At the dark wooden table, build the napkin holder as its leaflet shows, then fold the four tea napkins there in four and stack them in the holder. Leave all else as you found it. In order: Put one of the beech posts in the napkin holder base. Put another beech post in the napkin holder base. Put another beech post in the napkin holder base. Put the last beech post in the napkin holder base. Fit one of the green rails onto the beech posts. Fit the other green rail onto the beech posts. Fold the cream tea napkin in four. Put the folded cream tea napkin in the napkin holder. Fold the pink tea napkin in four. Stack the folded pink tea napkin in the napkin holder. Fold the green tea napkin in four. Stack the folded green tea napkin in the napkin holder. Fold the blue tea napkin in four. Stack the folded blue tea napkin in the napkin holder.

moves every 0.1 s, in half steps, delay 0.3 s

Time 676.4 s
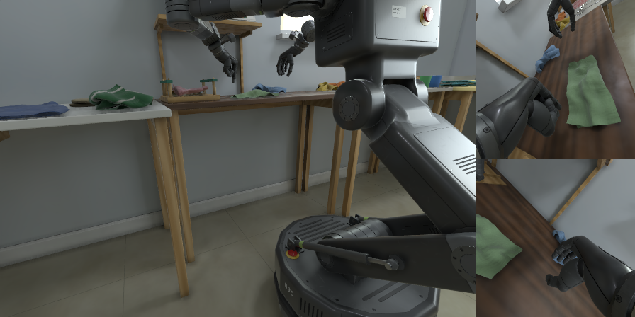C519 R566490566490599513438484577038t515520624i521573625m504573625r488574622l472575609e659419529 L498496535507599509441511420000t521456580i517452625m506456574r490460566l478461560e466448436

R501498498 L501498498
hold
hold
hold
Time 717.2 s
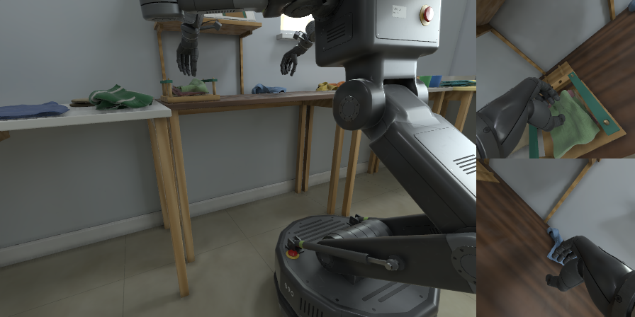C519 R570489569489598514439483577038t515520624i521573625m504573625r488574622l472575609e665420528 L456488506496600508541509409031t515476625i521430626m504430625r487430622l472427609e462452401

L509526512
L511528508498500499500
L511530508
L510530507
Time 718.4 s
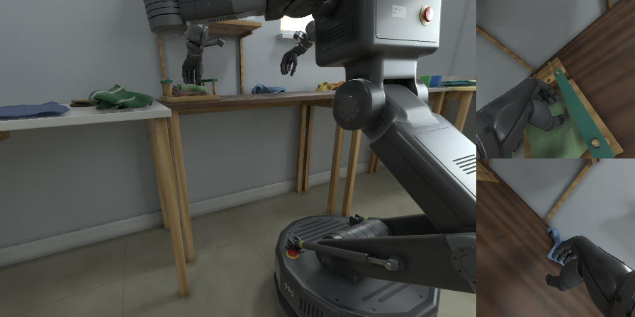C519 R570489569489598514439483577038t515520624i521573625m504573625r488574622l472575609e665420528 L459502513498600505541506409031t515476625i521430626m504430625r487430622l472427609e462457409

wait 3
L499486497
L498474495
L498456495497498501500
L502446492
L508438493502502501500
L513438489504504502500
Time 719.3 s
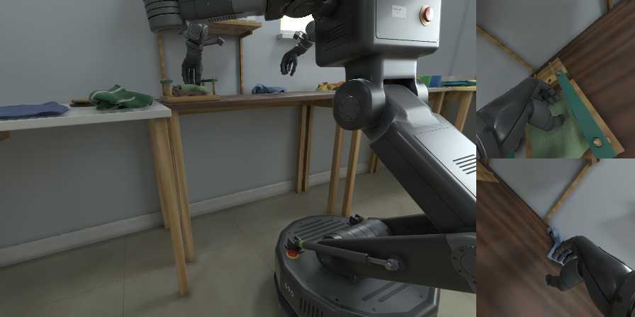C519 R570489569489598514439483577038t515520624i521573625m504573625r488574622l472575609e665420528 L458500512498600505541506409031t515476625i521430626m504430625r487430622l472427609e462456409

L520440488505506503500
L525442488505506503500e499482490
L533450493505508503500e499482490
L542458498505510503500
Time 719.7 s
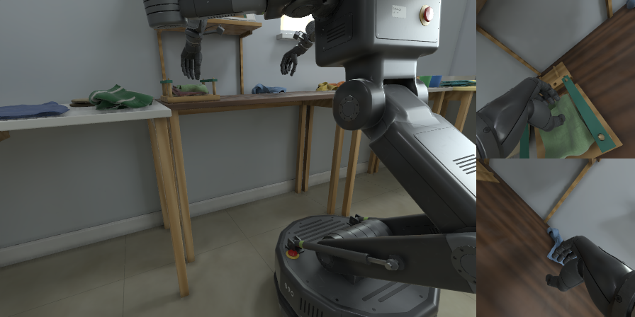C519 R570489569489598514439483577038t515520624i521573625m504573625r488574622l472575609e665420528 L459490511497600506540506409031t515476625i521430626m504430625r487430622l472427609e461454408

L551468503504512500500
L557478508503512499500
L560482510503512499500
L560484512502512501500
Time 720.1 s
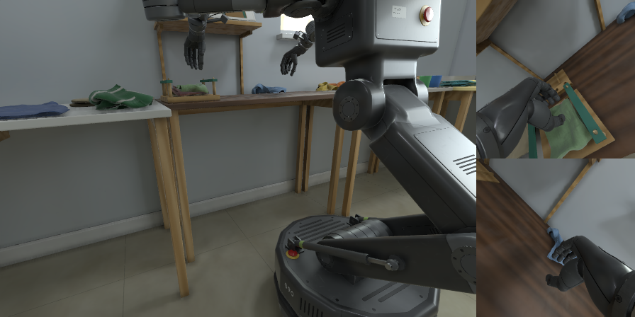C519 R570489569489598514439483577038t515520624i521573625m504573625r488574622l472575609e665420528 L465481510496599509536510407031t515476625i521430626m504430625r487430622l472427609e461451406

L560484510502512501500
L559486509502510501500
L548486508502508501500
L536490506502506501500
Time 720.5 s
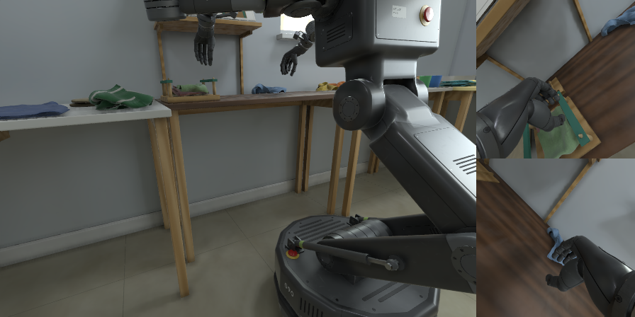C519 R570489569489598514439483577038t515520624i521573625m504573625r488574622l472575609e665421528 L475477512497599511528512405031t515476625i521430626m504430625r487430622l472427609e461450409

L520492502502504501500
hold
hold
L503498499
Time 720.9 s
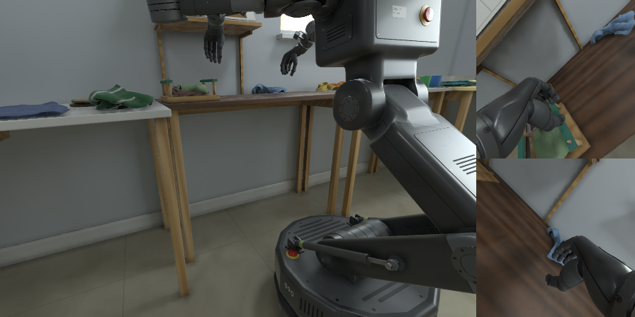C519 R570489569489598514439483577038t515520624i521573625m504573625r488574622l472575609e665421528 L484475514497599513523513403031t515476625i521430626m504430625r487430622l472427609e461450413

hold
R500500504502500501500
R495504513504502502500
R490510526505502503500
R483514539506502506500
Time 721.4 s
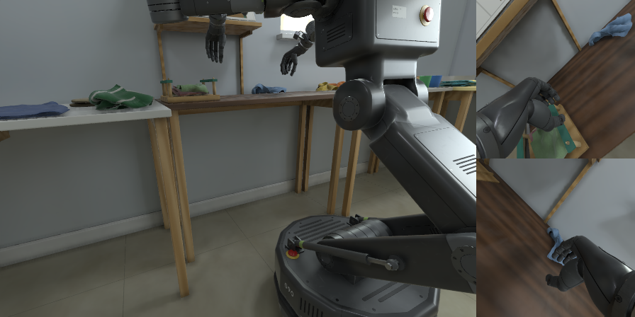C519 R570489569489598514439482577038t515520624i521573625m504573625r488574622l472575609e665421528 L485475514497599513522514403031t515476625i521430626m504430625r487430622l472427609e461450414

R480516549508504507500
R479518550508504507500
R479518550511504506500
R478518552511504506500
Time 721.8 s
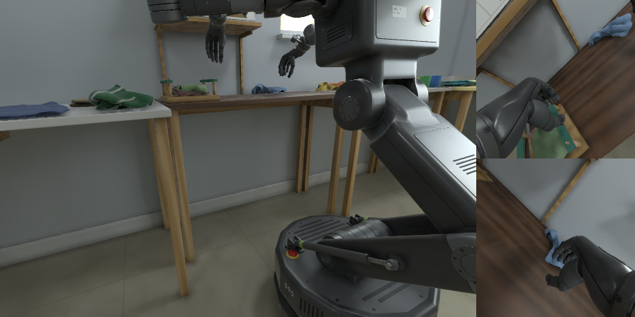C519 R568491575487598517441479578038t515520624i521573625m504573625r488574622l472575609e663423530 L485475514497599513522514403031t515476625i521430626m504430625r487430622l472427609e461450414

R478518552510504507500
R479516550510504507500
R480520549508504507500
R481528547507504504500
